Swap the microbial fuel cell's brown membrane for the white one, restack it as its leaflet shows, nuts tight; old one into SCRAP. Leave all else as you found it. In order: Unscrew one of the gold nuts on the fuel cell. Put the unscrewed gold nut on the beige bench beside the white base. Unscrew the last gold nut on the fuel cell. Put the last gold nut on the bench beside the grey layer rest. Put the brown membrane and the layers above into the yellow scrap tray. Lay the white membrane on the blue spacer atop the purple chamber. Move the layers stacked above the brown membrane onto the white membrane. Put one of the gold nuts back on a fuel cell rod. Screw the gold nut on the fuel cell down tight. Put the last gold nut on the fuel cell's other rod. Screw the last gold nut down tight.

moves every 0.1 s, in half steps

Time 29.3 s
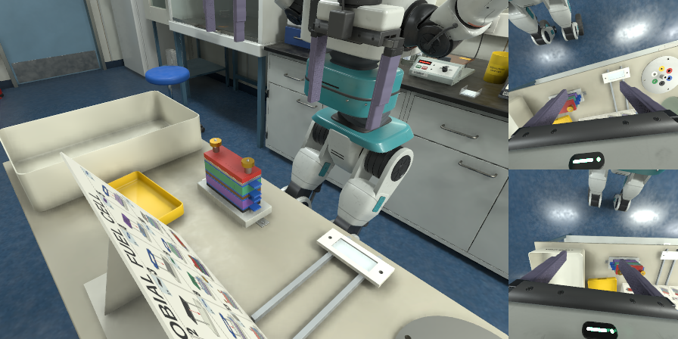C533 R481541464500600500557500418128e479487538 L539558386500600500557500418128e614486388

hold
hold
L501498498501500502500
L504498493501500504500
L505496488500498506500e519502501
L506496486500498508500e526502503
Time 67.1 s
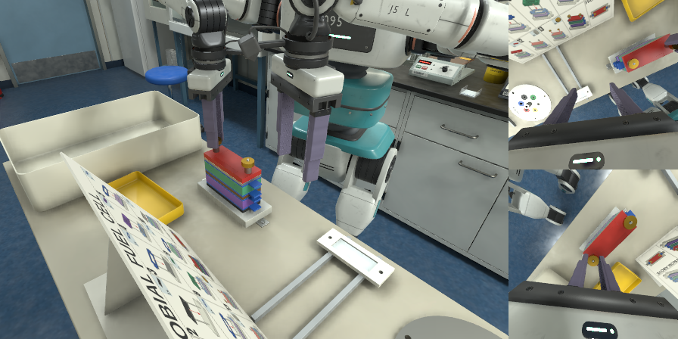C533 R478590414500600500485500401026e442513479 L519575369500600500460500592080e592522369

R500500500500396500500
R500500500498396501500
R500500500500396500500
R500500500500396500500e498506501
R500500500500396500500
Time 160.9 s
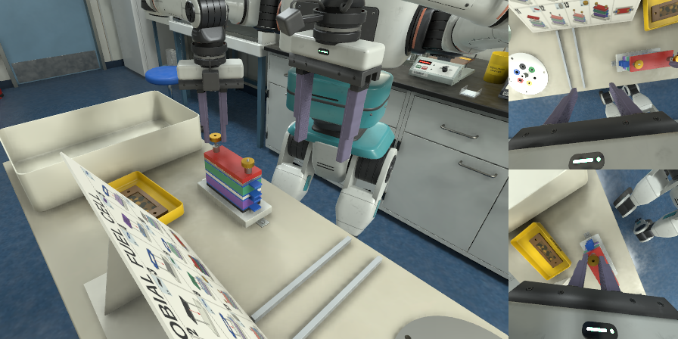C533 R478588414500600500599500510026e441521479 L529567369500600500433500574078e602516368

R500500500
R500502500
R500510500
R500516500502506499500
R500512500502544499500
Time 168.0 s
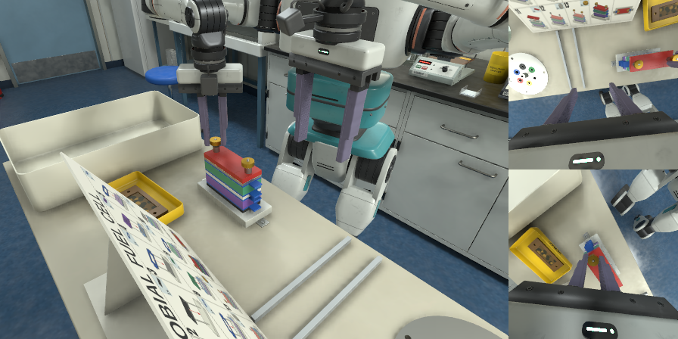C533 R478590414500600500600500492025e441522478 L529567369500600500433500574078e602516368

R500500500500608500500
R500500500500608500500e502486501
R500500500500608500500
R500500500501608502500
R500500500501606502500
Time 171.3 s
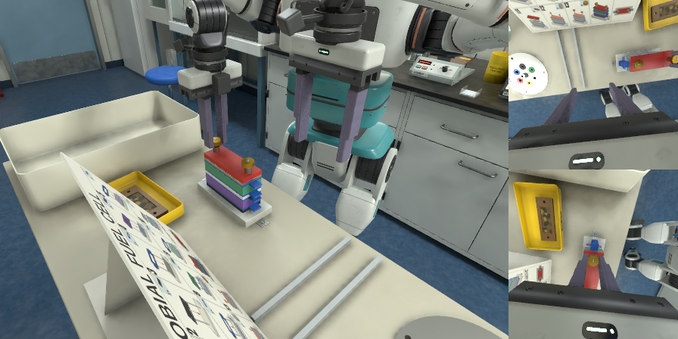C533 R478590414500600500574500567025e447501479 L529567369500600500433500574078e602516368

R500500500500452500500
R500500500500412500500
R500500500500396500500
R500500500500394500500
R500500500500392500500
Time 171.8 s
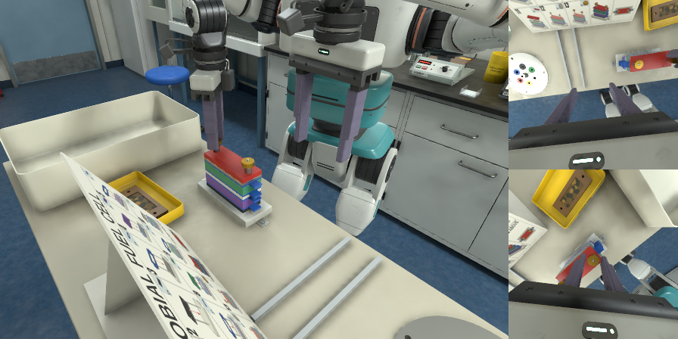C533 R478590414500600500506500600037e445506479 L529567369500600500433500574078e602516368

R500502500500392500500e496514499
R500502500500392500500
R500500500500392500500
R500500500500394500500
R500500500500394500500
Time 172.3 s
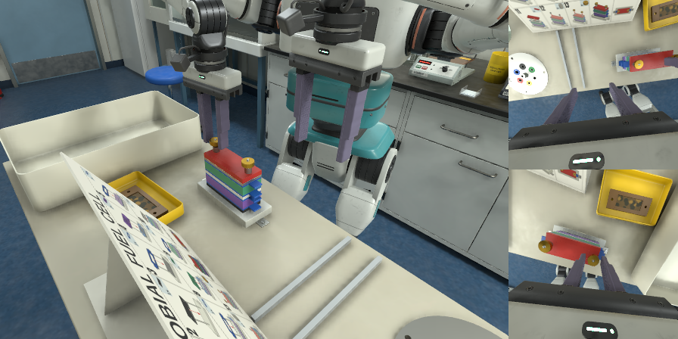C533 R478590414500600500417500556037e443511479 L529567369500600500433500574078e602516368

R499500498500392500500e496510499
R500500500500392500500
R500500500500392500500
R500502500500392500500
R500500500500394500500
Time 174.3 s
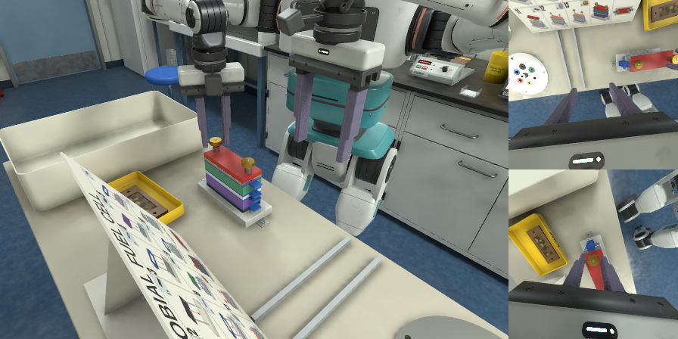C533 R478590414500600500597500526037e440523478 L529567369500600500433500574078e602516368

R500500500500546500500
R500500500500588500500e502490499
R500500500500604500500
R500500500500606500500
R500500500500608500500e502486501
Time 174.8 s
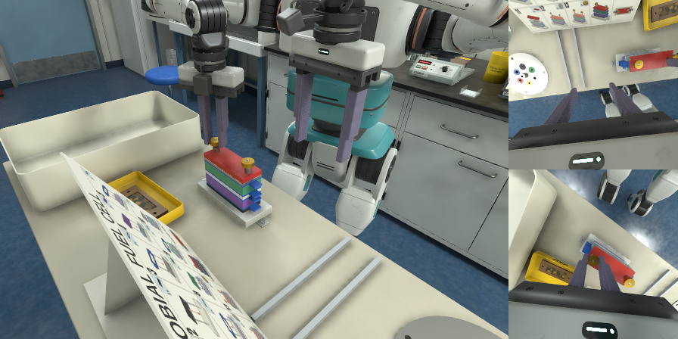C533 R478590414500600500588500453025e441522479 L529567369500600500433500575078e602516368

R500500500500608500500
R500500500500608500500
R500500500500608500500
R500500500500608500500
R500500500500606500500e504486499
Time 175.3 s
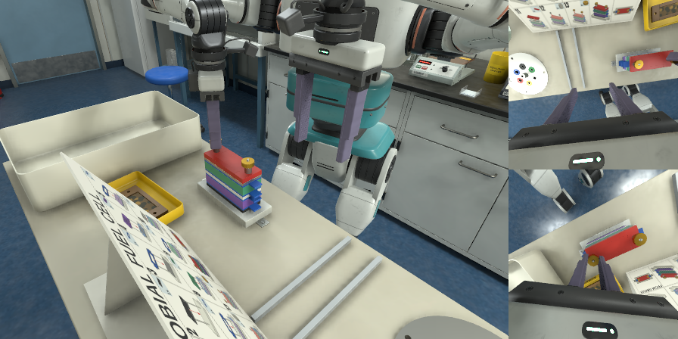C533 R478590414500600500503500400025e441519479 L529567369500600500433500574078e602516368

R500500500500606500500
R500500500500608500500
R500500500500608500500e506484498
R500500500500608500500
R500500500500608500500
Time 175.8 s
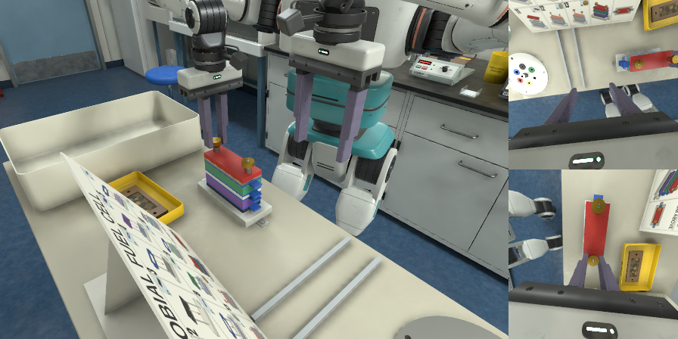C533 R478590414500600500416500446025e442515479 L529567369500600500433500574078e602516368

R500500500500608500500
R500500500500608500500
R500500500500608500500e508482498
R500500500500606500500
R500500500500606500500
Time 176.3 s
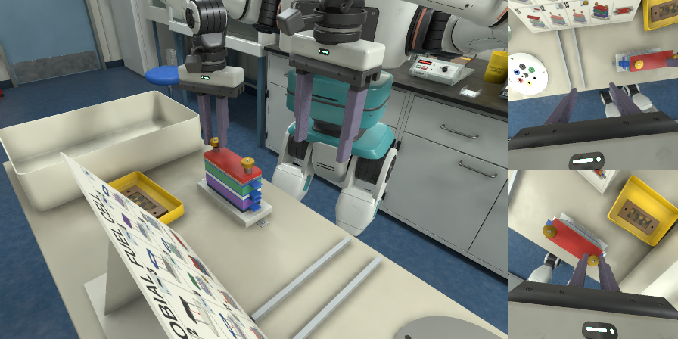C533 R478590414500600500411500545025e443511479 L529567369500600500433500574078e602516368

R500500500502608499500
R500502500500608500500e508482498
R500502500500608500500
R500502500500608500500
R500502500500608500500
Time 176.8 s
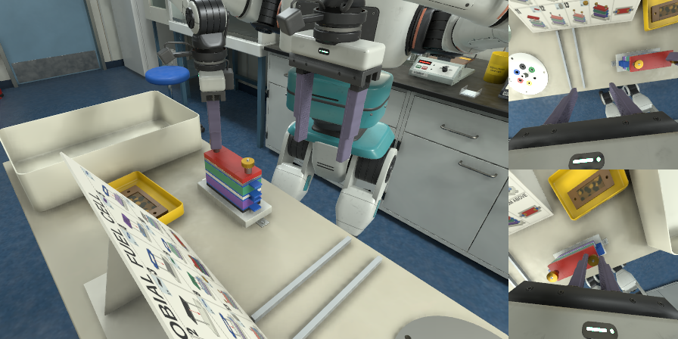C533 R478590414500600500494500600025e445507479 L529567369500600500433500575078e602516368

R500502500500608500500e511478497
R500502500500606500500
R500502500500600500500
R500502500500562500500
hold
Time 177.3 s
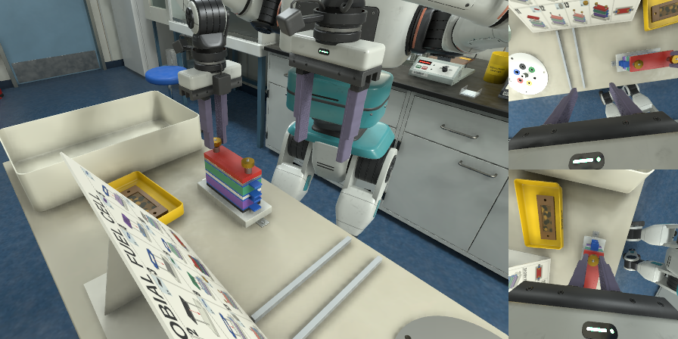C533 R478590414500600500574500568025e447502479 L529567369500600500433500574078e602516368

R500502500500502500500
hold
R500502500500500500512
R500502500500498500500
R500502500500488500500
R500500500500450500500
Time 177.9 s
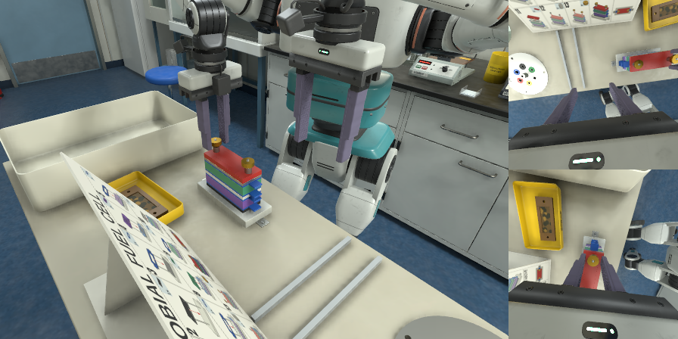C533 R478591414500600500572500569037e447503479 L529567369500600500433500574078e602516368

R500498500500412500500
R500500500500396500500
R500500500500392500500
R500500500500392500500e496512499
R500500500500392500500
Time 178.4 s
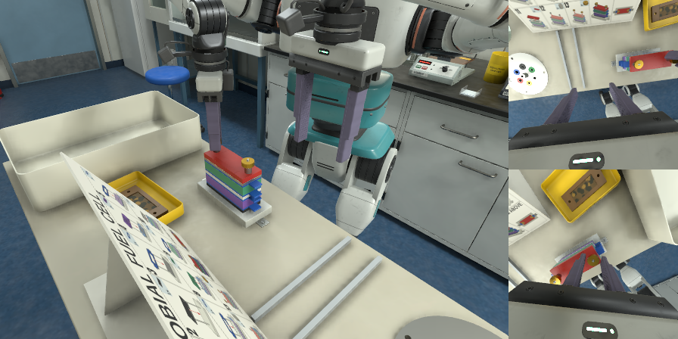C533 R478590414500600500485500599037e445507479 L529567369500600500433500574078e602516368

R500500500500392500500
R500500500500394500500
R500500500500394500500
R500500500500392500500
R500500500500392500500e498510499
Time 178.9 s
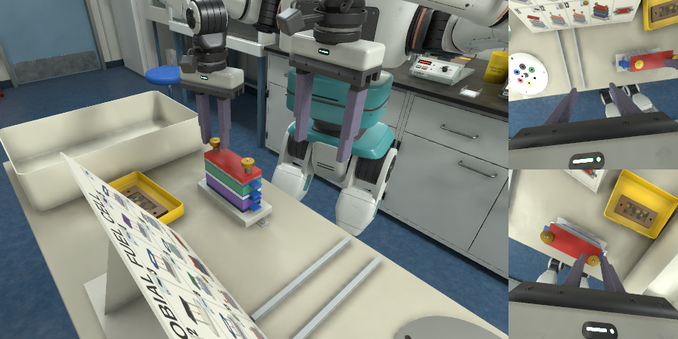C533 R478590414500600500407500537037e443513479 L529567369500600500433500574078e602516368

R499500498500392500500
R500500500500392500500
R500502500499392498500
R500500500499392498500e496510501
R500500500500394500500
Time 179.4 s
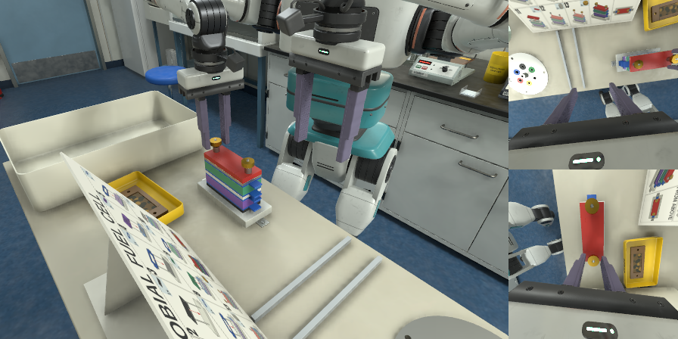C533 R478590414500600500421500439037e442516479 L529567369500600500433500575078e602516368

R500500500500394500500
R500500500500392500500
R500500500500392500500e499508498
R500500500500392500500
R500500500500392500500
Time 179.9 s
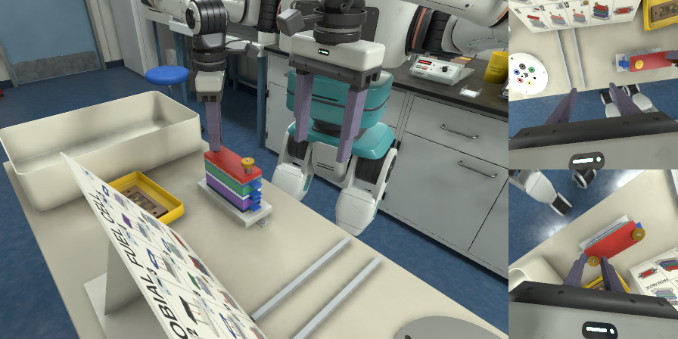C533 R478590414500600500513500401037e441519479 L529567369500600500433500574078e602516368

R500500500500392500500
R500500500500394500500e499506498
R500500500501394502500
R500500500501392502500
R500502500502392499500
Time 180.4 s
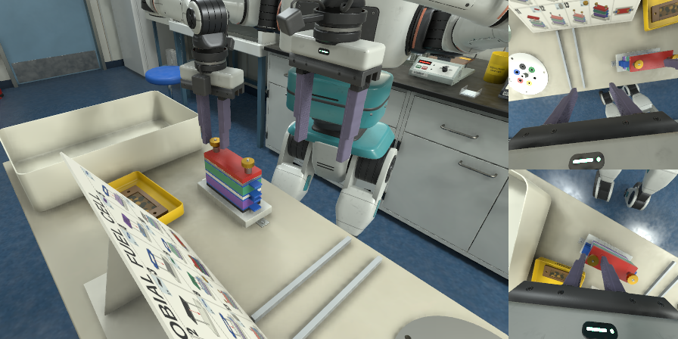C533 R478590414500600500592500461037e441522478 L529567369500600500433500575078e602516368

R500500500502392499500e498506501
R500500500500400500476
R500500500500440500500
R500500500500490500500
R500500500500546500500
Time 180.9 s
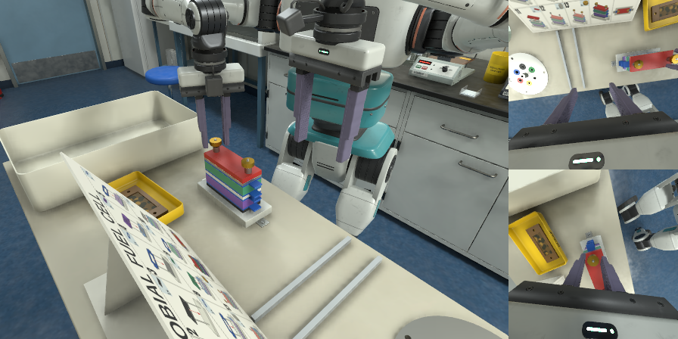C533 R478590414500600500597500525031e440523478 L529567369500600500433500575078e602516368

R500500500500588500500e502486501
R500500500500604500500
R500500500500606500500
R500500500500608500500
R500500500500608500500
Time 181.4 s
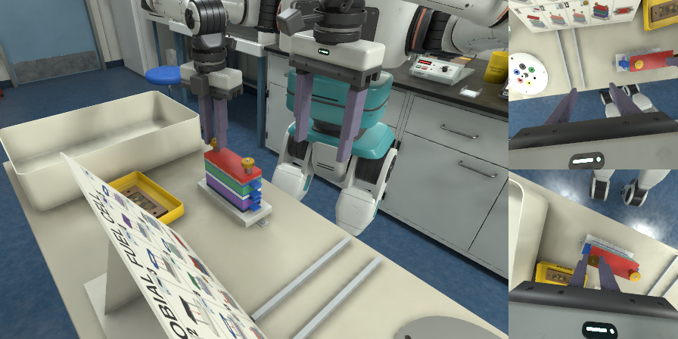C533 R478590414500600500577500436025e441521479 L529567369500600500433500574078e602516368

R500500500501608502500
R500500500501608502500e504484499
R502500499500608500500
R502500499500608500500
R502500499500606500500
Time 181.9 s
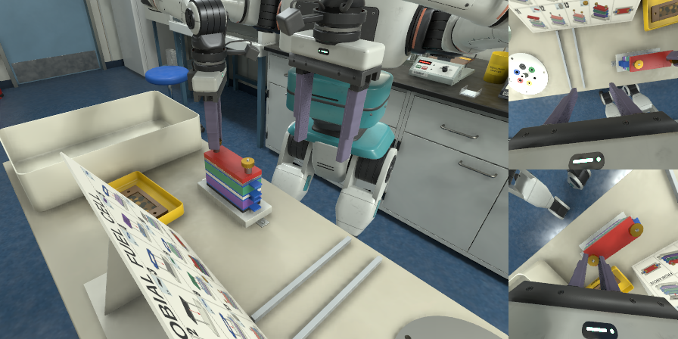C533 R478590414500600500483500401025e441518479 L529567369500600500433500575078e602516368

R502500499500606500500e504486499
R502500499500608500500
R502502499500608500500
R502502499500608500500
R502502499500608500500e506484498
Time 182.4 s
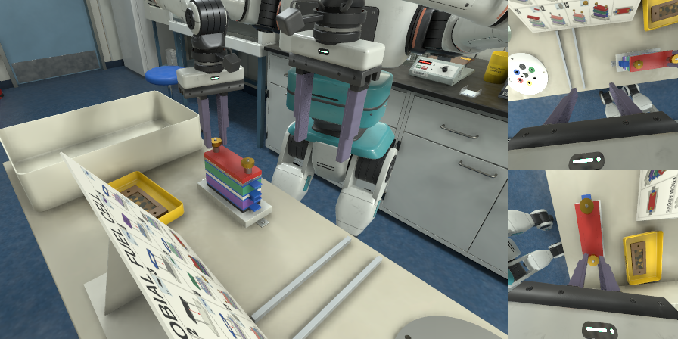C533 R478590414500600500407500464025e442515479 L529567369500600500433500575078e602516368

R502502499500608500500
R500502500500608500500
R500502500500606500500 L500500500
R500502500500606500500e508482498
R500502500500608500500
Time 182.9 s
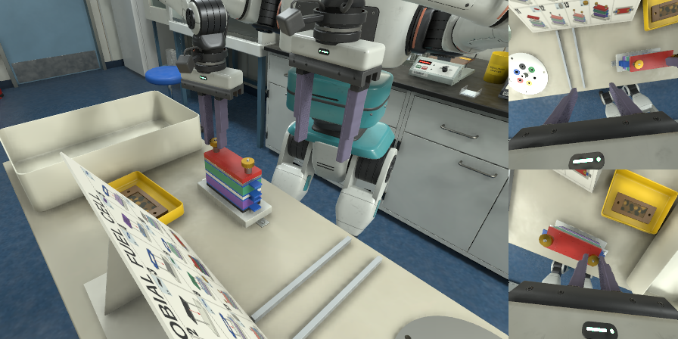C533 R478591414500600500415500553025e443511479 L529567369500600500433500574078e602516368

R500502500500608500500
R500502500500608500500
R500502500500608500500
R500502500500608500500e511478497
R500502500500608500500
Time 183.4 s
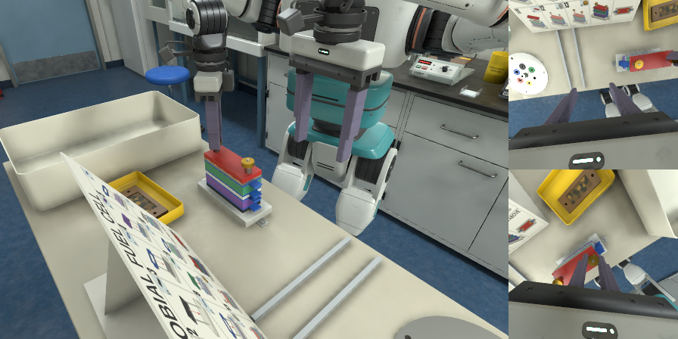C533 R478591414500600500514500599025e445506479 L529567369500600500433500574078e602516368

R500502500500608500500
R500502500500600500500
R500502500500560500500
R500502500500520500500
hold
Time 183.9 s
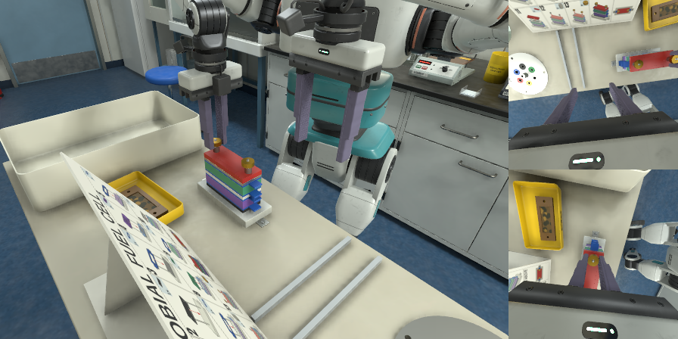C533 R478591414500600500574500567025e447503479 L529567369500600500433500574078e602516368

hold
R500502500500498500512
R500502500500488500500
R500502500500450500500
R500502500500412500500
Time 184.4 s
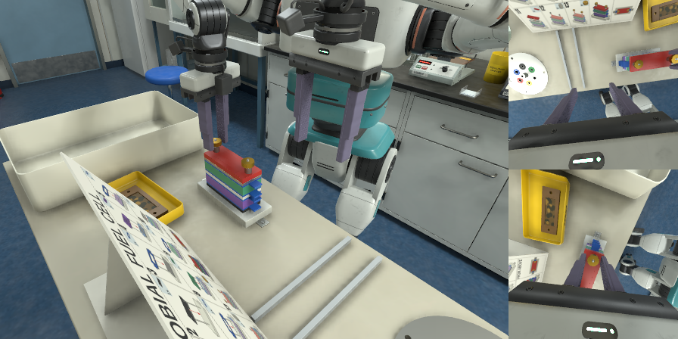C533 R478591414500600500554500584037e446504479 L529567369500600500433500575078e602516368

R500500500500394500500
R500498500500390500500e494514500
R500500500500392500500
R500500500500394500500
R498500501500392500500
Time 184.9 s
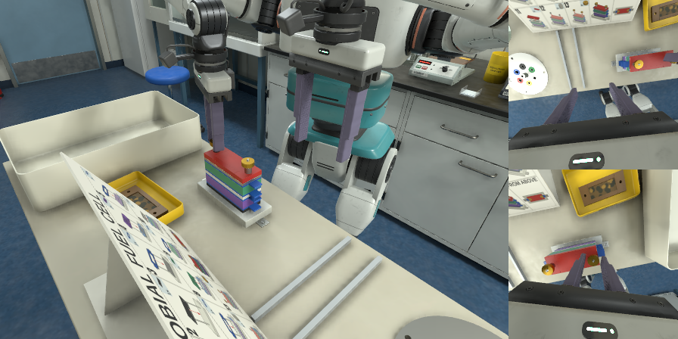C533 R478591414500600500455500589037e444509479 L529567369500600500433500574078e602516368

R500500500500392500500
R500500500500394500500e498510499
R500500500500392500500
R500500500500392500500
R500500500500392500500
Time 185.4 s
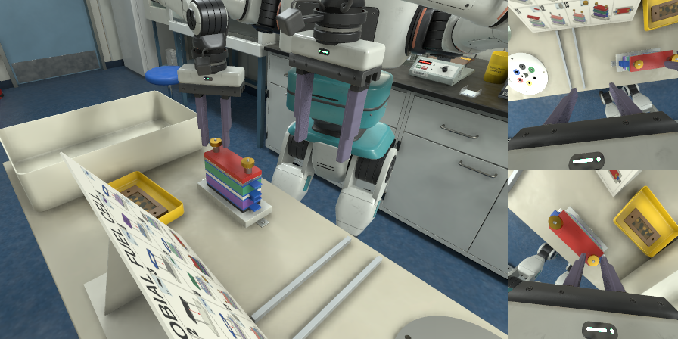C533 R478591414500600500400500506037e443513479 L529567369500600500433500574078e602516368

R500500500500392500500e498510499
R500500500502394499500
R500500500502394499500
R499502498499392498500
R500500500499392498500e497506503
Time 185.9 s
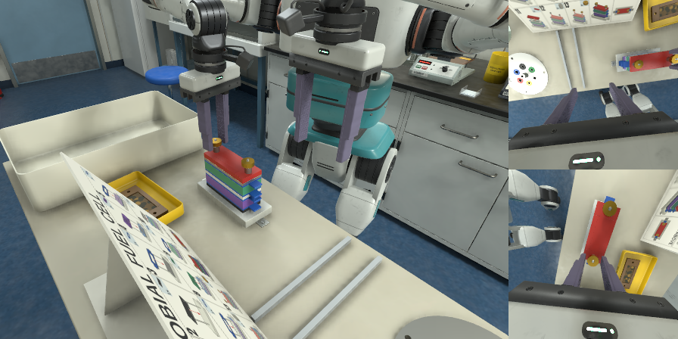C533 R478591414500600500444500417037e441517479 L529567369500600500433500574078e602516368

R501500502500392500500
R500500500500392500500
R500502500500392500500
R499500498500394500500
R500500500500394500500
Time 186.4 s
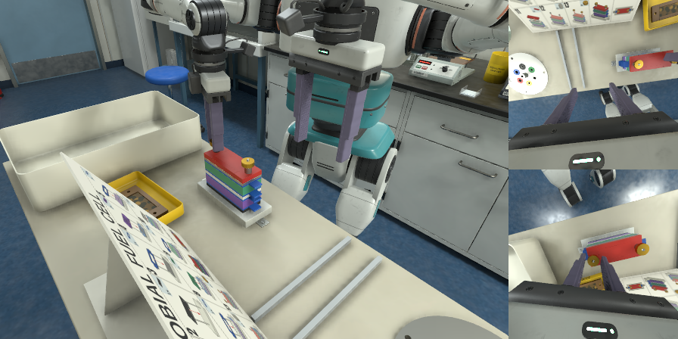C533 R478591414500600500543500410037e441520479 L529567369500600500433500575078e602516368

R500500500500392500500e501502498
R500500500500392500500
R500500500500392500500
R500500500500392500500
R500500500500392500500
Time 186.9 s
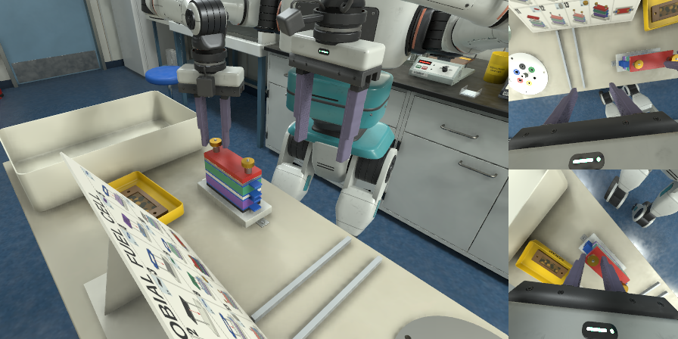C533 R478591414500600500600500492037e440523479 L529567369500600500433500574078e602516368

R500500500500400500463e501500498
R500500500500440500500
R500500500501490502500
R500500500501546502500
R500500500500588500500
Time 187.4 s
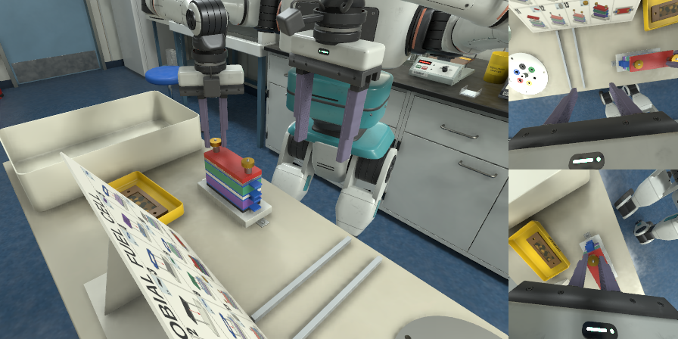C533 R478591414500600500600500504025e441523478 L529567369500600500433500574078e602516368

R500500500500604500500
R500500500500608500500
R500500500500608500500
R500500500500608500500e502484501
R500500500500608500500
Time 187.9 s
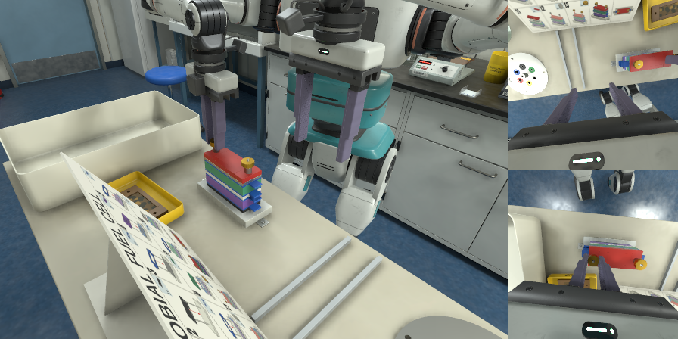C533 R478591414500600500554500416025e441520479 L529567369500600500433500575078e602516368

R500500500500608500500
R500500500500608500500
R500500500501608502500
R500500500501608502500e504486499
R500500500500608500500
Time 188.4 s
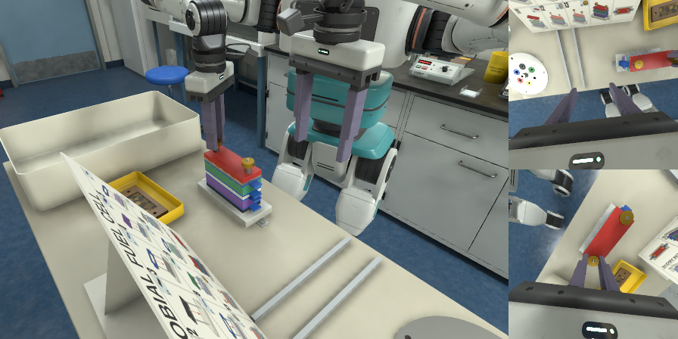C533 R478591414500600500455500411025e441518479 L529567369500600500433500575078e602516368

R500500500500608500500
R500500500500608500500
R500500500500608500500e504482501
R500500500500608500500
R500500500501608502500
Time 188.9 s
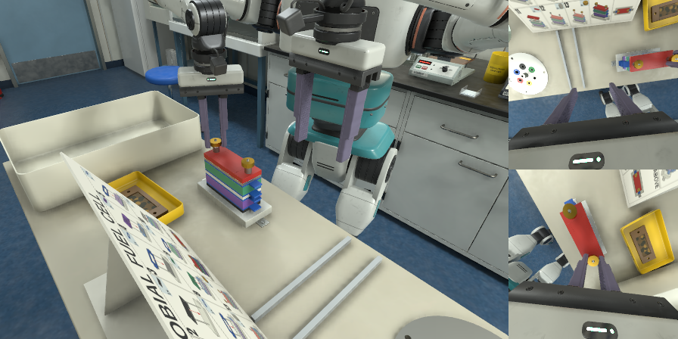C533 R478591414500600500400500493025e442514479 L529567369500600500433500574078e602516368

R500500500501608502500
R500500500500608500500
R500500500500608500500e508482498
R500500500500608500500
R500500500501610502500
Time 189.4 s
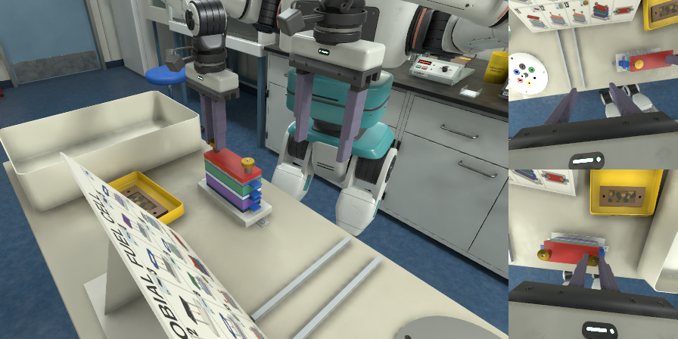C533 R478591414500600500443500582025e443511479 L529567369500600500433500574078e602516368

R500500500501610502500
R500500500500608500500
R500500500500608500500e510480497
R500500500500608500500
R500500500500610500500
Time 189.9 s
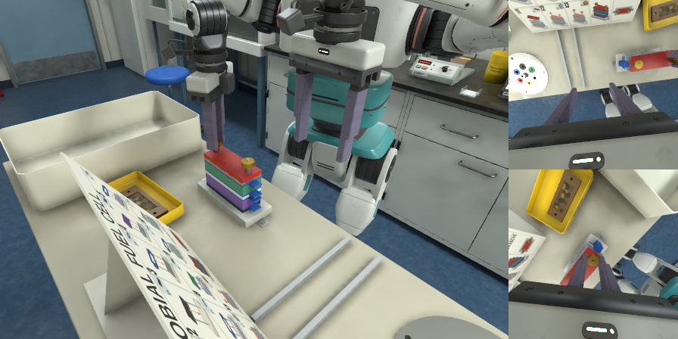C533 R478591414500600500542500591027e445506479 L529567369500600500433500574078e602516368

R500500500500604500500
R500500500502564499500
hold
R500500500500506500500
hold
